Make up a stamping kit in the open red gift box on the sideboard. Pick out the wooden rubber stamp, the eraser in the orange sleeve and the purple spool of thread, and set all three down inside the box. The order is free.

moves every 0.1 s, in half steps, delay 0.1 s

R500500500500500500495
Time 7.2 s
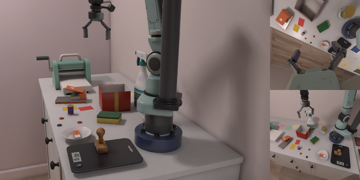C516 R460533540499600503590502456092e509473493

R498512488502496499500
R494532467504488498488
R488556443507480496500
R484572427510476497492
R482582416512472496500
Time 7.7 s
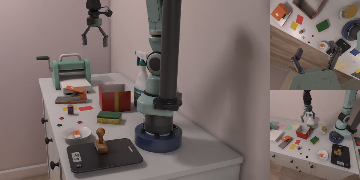C516 R458540533500600506593502464078e510473491

R483584414512470496492
R482584412510470497500
R481586413510472497492
R481586413511472499500
R481586415511470499492
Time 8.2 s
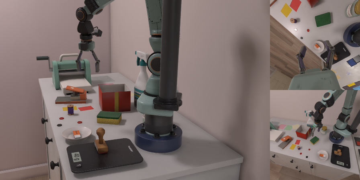C516 R454560513501599515599501487058e509473488

R482588416511470499500
R483590418511470499492
R483596423509470500500
R483600430509470500500
R483604443510472502500
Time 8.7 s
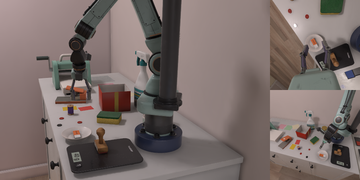C516 R449581494497597523599501511044e493477486

R486604457510472502500
R490592473508476502500
R493574488505482502500
R496546497505488502500
R498522501503494501500
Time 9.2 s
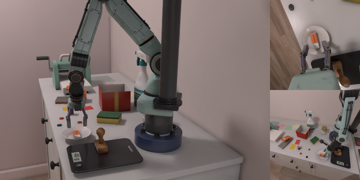C516 R447602487491595529595500530044e472490481

hold
hold
R498502501
R497516504
R498532505
R499536507
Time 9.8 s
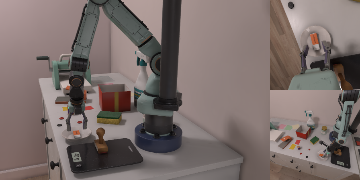C516 R446605487490595529595500532044e469493481

R498530505
R499518503
hold
hold
R501500502500502500468
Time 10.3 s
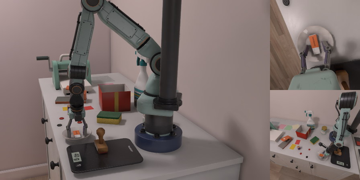C516 R446611488490595529595500531044e464498481

hold
hold
hold
hold
hold
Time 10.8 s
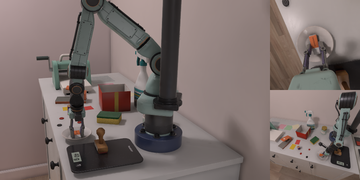C516 R446611488491595529595500531021e464498481

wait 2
R499472498
R500440500
R501408506500502500500
R503396519
R509400543500504500500
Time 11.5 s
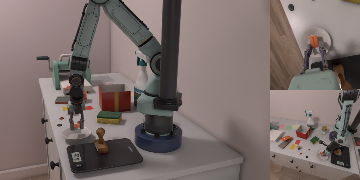C516 R446601488491595529595500530021e471491481

R517414570499504498500
R525438593499506498500
R527456606
R529476614502504499500
R528486616503504501500
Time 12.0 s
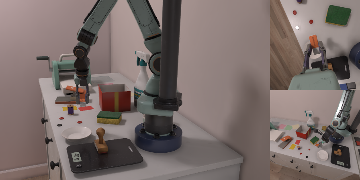C516 R451583504492595529596500527021e490478488

R531494617501504502500
R528496616501504502500
R529498618500504500500
R529500618500504500500
R531500617500504500500
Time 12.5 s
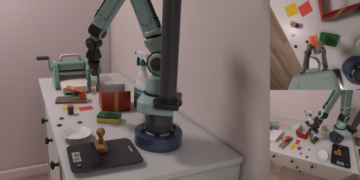C516 R457581532493595530597500524021e494478496

R530500615501504502500
R528502616501504502500
R528504616503504501500
R529508614502504499500
R528512603502504499500
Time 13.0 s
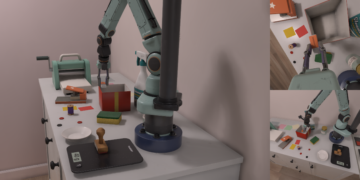C516 R464582559493595530598500521021e492482508

R520518580500504500500
R513522554e496526543
R508516528
R503508510
hold
